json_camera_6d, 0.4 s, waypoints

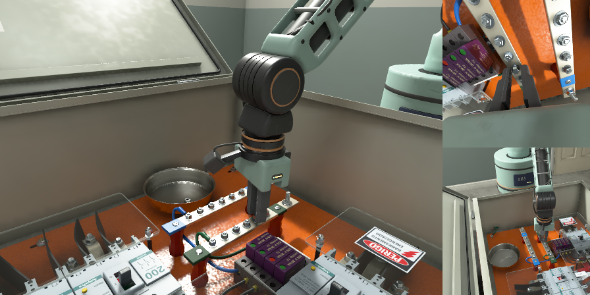R 58 122 511, -2 92 39, -43 -36 83, 15. Camera 1005, 2 -92 -39
{"arm": {"position": [0.058, 0.122, 0.511], "rotation": [-0.903, 0.150, -0.402, -0.429, -0.365, 0.826], "gripper": 0.015}}

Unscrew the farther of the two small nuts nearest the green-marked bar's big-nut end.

{"arm": {"position": [0.058, 0.120, 0.509], "rotation": [-0.847, -0.229, 0.481, 0.532, -0.320, 0.784], "gripper": 0.015}}
